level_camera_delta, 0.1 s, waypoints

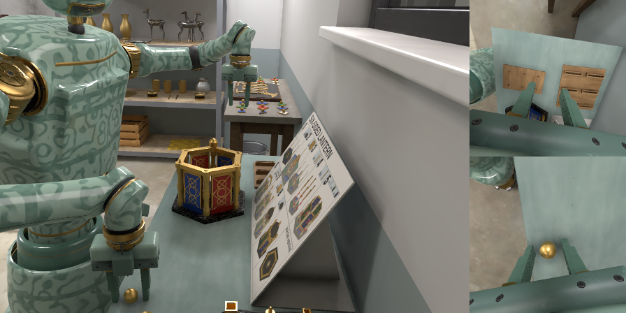R -180 503 537, 0 100 -1, 99 0 12, 44. L 22 294 1188, 0 100 0, 99 0 -14, 41. Base. Camera 516, 1 38 93, 100 -3 0

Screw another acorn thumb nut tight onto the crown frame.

R500499500501501500476 L500500499500500500500 B500500500
